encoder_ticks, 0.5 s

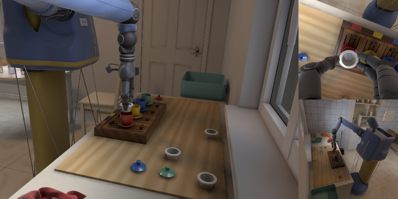R joints 107 73 -116 133 -79 -3 48, 509 -425 158, 0 0 -100, -18 98 0, 49, tips 0 -36 176, 15 36 178, -15 35 178. Torso joints 753. Base. Camera 761 -1348 475, -16 94 -30, 98 18 4
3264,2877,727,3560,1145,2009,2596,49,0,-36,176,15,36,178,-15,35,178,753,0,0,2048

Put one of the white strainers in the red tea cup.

3224,2872,718,3546,1176,1973,2584,35,0,-26,174,15,29,176,-15,29,176,753,0,0,2048
